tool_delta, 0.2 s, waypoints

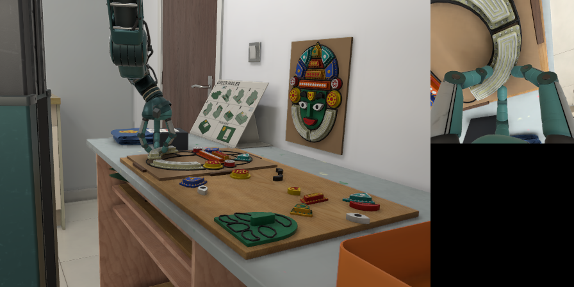R -179 243 1208, 0 100 0, -93 0 38, 36, tips 0 -26 152, 22 13 152, -23 13 152. Base. Camera 302, 1 18 98, 100 -3 0

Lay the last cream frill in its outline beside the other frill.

R502500511500500500485t500509497i497494498m505492497 B500500500
